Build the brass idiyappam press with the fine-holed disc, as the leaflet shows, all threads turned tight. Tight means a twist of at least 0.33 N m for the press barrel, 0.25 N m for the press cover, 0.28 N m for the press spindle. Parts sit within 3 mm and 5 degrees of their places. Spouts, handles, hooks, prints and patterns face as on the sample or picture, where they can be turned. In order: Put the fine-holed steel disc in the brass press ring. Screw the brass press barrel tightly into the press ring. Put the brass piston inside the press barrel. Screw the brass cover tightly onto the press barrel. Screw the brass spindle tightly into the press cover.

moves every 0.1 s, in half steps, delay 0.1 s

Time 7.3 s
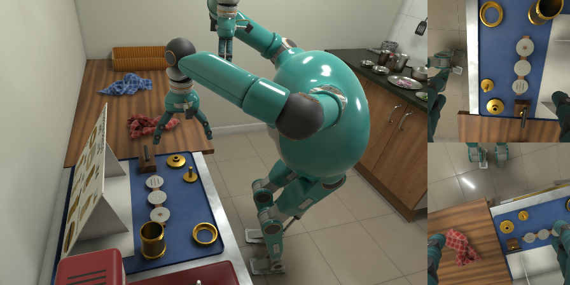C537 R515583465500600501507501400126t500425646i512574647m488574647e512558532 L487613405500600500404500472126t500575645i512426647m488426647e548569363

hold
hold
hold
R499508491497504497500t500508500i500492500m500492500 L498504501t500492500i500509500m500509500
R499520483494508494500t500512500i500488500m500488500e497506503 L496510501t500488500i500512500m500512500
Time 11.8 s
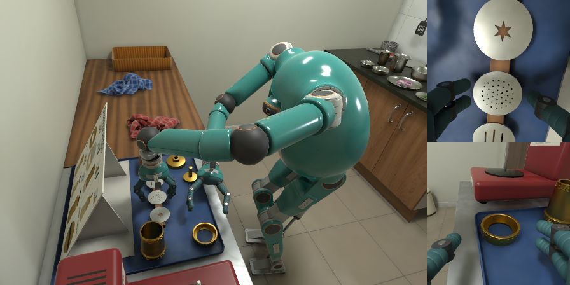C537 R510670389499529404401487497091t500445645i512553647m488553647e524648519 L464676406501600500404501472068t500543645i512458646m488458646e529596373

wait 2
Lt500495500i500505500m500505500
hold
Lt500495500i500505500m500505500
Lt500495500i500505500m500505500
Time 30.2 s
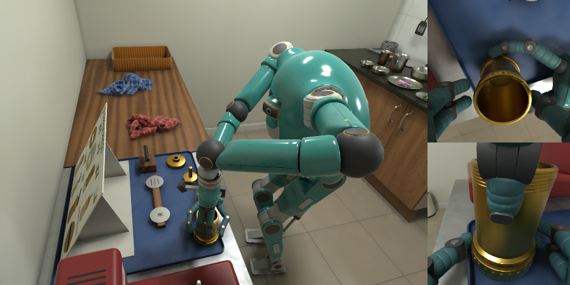C537 R511677372500529404401489496071t500462645i512553647m488548647e535645497 L507659372500600501496499600068t500544645i512458646m488459646e576579349

L498500499498392499500
L498500499498392499500t500498500
L500500500499392498500
L500502500501390498500
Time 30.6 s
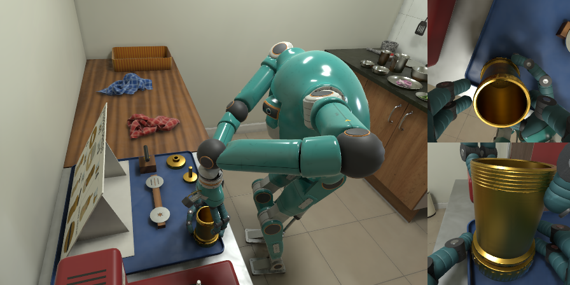C537 R511677372500529404401489496071t500462645i512553647m488548647e535645497 L507659372499600500425499567067t500543645i512458646m488459646e576579349

L500502500498390499500
L500500500498392499500e501492504
L500500500499392498500t500501500
L498498499498386499500
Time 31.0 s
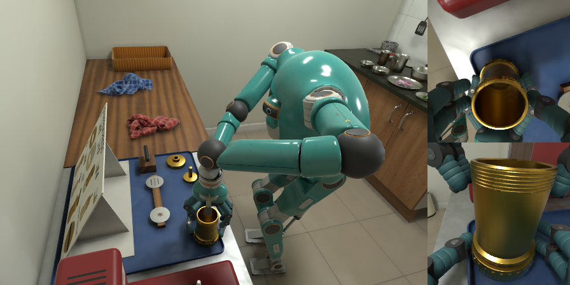C537 R511677372500529404401489497071t500462645i512553647m488548647e535645497 L507659371499600500400499495066t500542645i512458646m488459646e576578349

L500500500498388499500
L500502500499392498500
L498500499501392498500
L498502499498392499500
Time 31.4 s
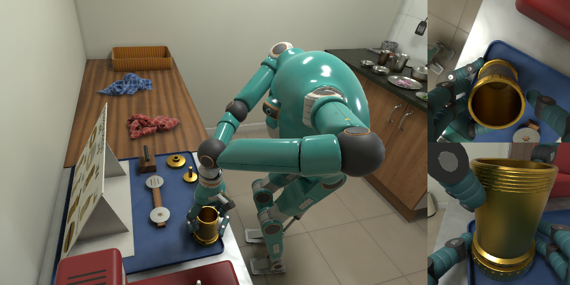C537 R511677372500529404401489497071t500462645i512553647m488548647e535645497 L507659371500600499436500423067t500543645i512458646m488459646e576578349

L500500500498390499500
L500500500498392499500
L500500500499392498500
L498500499499392498500
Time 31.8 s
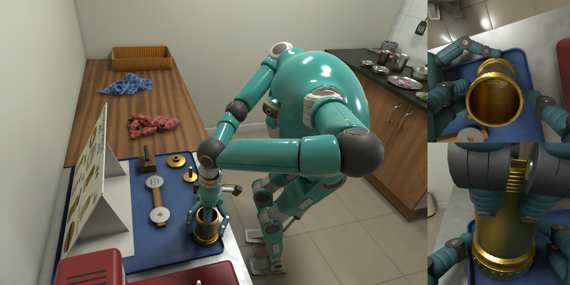C537 R511677372500529404401489497071t500462645i512553647m488548647e535645497 L507659371500600499511499401068t500543645i512458646m488458646e575579349

L498500499500398500500
L498502499500436500500
L500500500500476500500
hold
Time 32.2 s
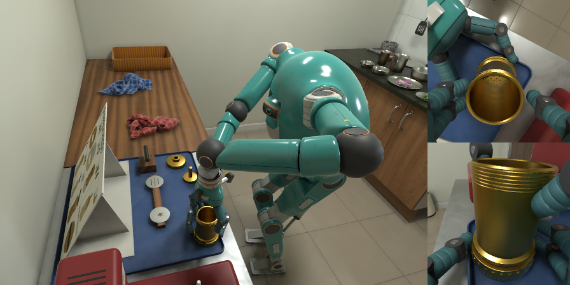C537 R511677372500529404401489497071t500462645i512553647m488548647e535645497 L507659371500600500564500423068t500543645i512458646m488458646e575579349

hold
L499500504500502500500t500496500m500504500
L500500506500504500500t500495500m500505500
L500502506t500495500m500505500
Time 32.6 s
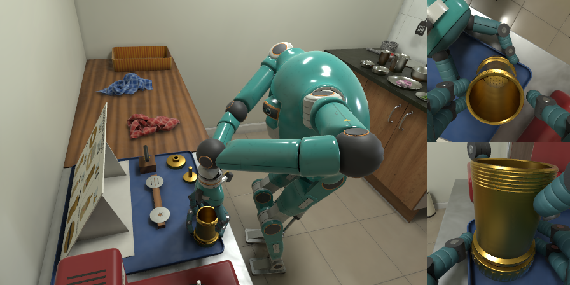C537 R511677372500529404401489497071t500462645i512553647m488548647e535645497 L507659372500600500564500423065t500541646i512458646m488460646e575579349

Lt500495500m500501500
Lt500495500m500499500
L500500500500508500500t500491499i500507500m500507500
L500500500500546500500t500482496i500515499m500516498
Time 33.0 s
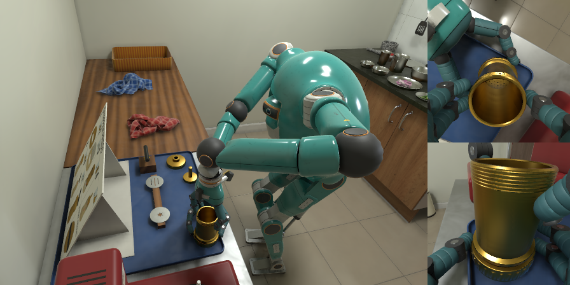C537 R511677372500529404401489497071t500462645i512553647m488548647e535645497 L507659372500600500563500422061t500537646i512458646m488461646e575579349

L498500499502586501500t500474493i500521497m500523496
L498500499502604501500e497494503
L498500501502608501500t500472491i500520496m500525494
L498500501502608501500i500519496
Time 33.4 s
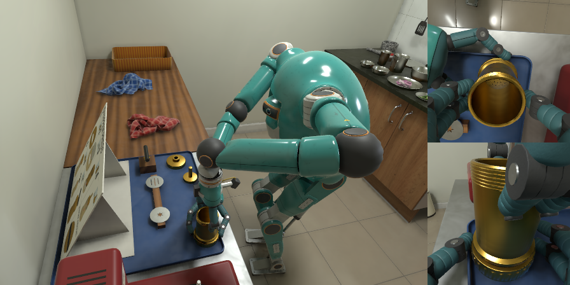C537 R511677372500529404401489497072t500462645i512553647m488548646e535645497 L507659372500600500507500400055t500536645i512463646m488463647e575578349

L498500501502608501500
L499500502501610502500t500473492
L499500502501610502500
L499500502502610501500
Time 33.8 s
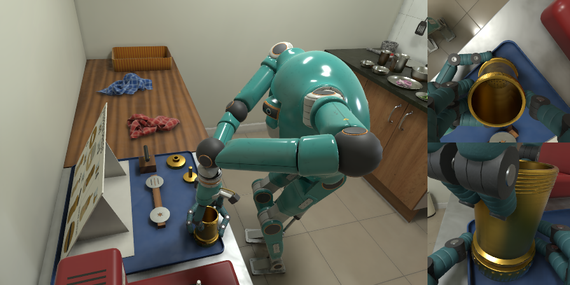C537 R511677372500529404401489497072t500462645i512553647m488548646e535645497 L506659372499600499433499426055t500535645i512463646m488463647e575578349

L499500502502608501500
L501500502502608501500
L501500502502610501500
L501500502502610501500
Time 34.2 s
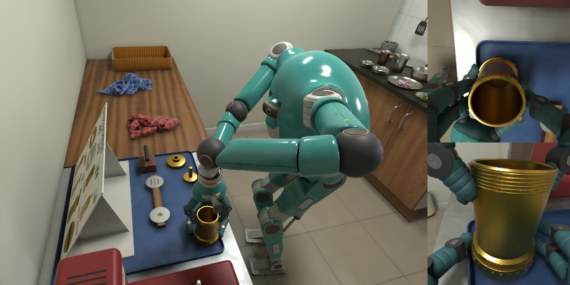C537 R511677372500529404401488497072t500462645i512553647m488548646e535645497 L506659373499600500400499497055t500535645i512463646m488463647e575579349

L501500502502608501500
L501500502502608501500
L501500502502610501500
L504500501502610501500e501494502
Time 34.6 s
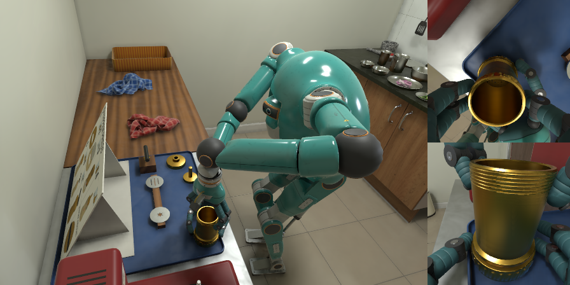C537 R511677372500529404401488497072t500462645i512553647m488548646e535645497 L506659373499600501428499570055t500535645i512463646m488463647e575579349

L504500501502608501500
L504500501502608501500
L504500501502608501500
L504500501502608501500
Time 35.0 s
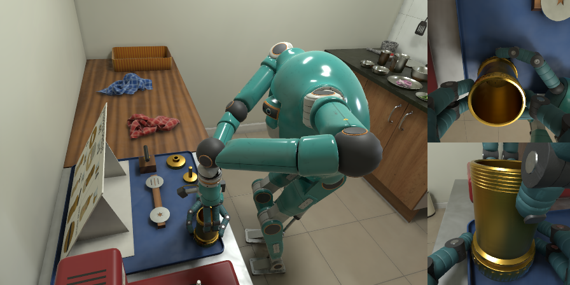C537 R511677372500529404401488497071t500462645i512553647m488548646e535645497 L506659373500600500501500600055t500535645i512463646m488463647e575578349

L504500499502610501500
L504500499502610501500
L502500499502608499500
L502500499502608499500
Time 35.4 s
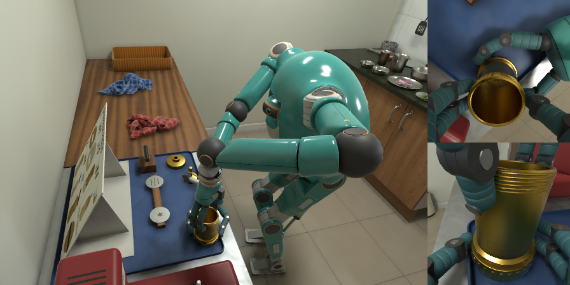C537 R511677372500529404401488497071t500462645i512553647m488548646e535645497 L507659373499600500573500569055t500535645i512463646m488463647e575579349

L502500499502608499500
L502500499502608501500
L502500499502602501500
L501500498501564498500
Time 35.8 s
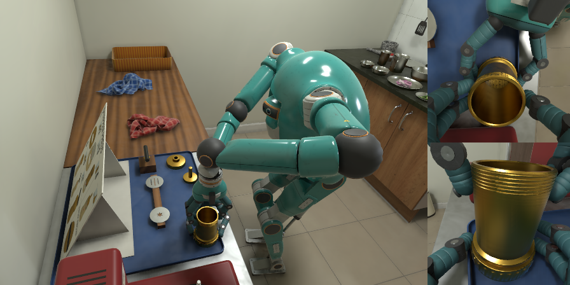C537 R511677372500529404401489497071t500462645i512553647m488548647e535645497 L507659373499600500600501496055t500535645i512463646m488463647e576579349

L501500498501524498500
hold
hold
L500498500499498498500t500479495i500515498m500519497
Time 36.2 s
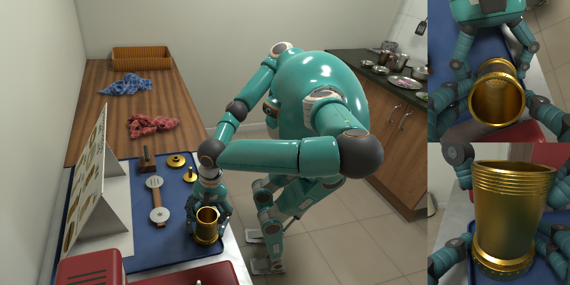C537 R511677372500529404401489497071t500462645i512553647m488548647e535645497 L507659373500600501597500477055t500535645i512463646m488463647e576579349

L500498500499496498500t500493499i500505500m500507500
L501498498t500501500i500499500m500499500
L501498496499490498500t500502500i500498500m500498500
L501498498499454498500t500503500i500497500m500497500
